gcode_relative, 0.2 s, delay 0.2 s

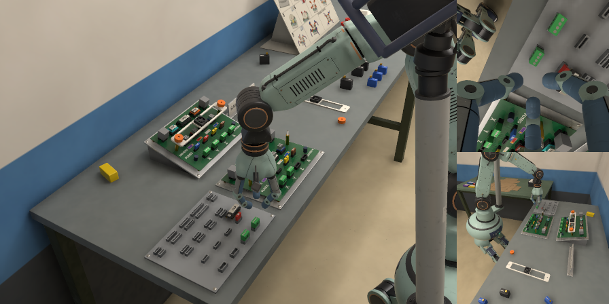R 287 309 70, 0 0 -100, 95 31 0, 26, tips 0 -21 146, 18 10 147, -18 11 146. Base. Camera -335 869 820, 64 -50 -59, -64 -76 -6

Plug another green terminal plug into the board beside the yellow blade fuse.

G91 G1 X-6.4 Y17.7 Z-8.4
